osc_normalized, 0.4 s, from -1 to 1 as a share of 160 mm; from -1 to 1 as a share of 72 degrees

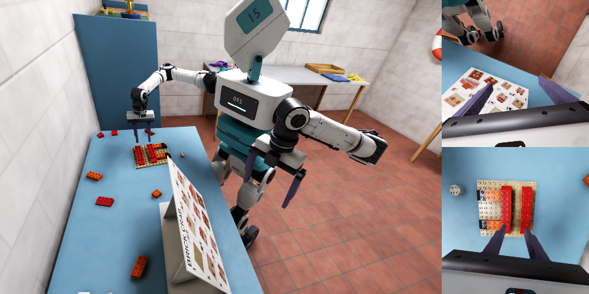R 385 -413 839, 2 3 -100, 86 -50 0, 52. L 420 339 1071, 0 0 -100, 0 100 0, 128. Base. Camera 884 490 1533, -66 -48 -58, -66 74 12

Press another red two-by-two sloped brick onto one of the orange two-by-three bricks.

[0.238, -0.576, 0.017, 0.069, -0.064, -0.319, 0.19, 0.000, 0.000, 0.000, 0.000, 0.000, 0.000, -1.00, 0.000, 0.000, 0.000]
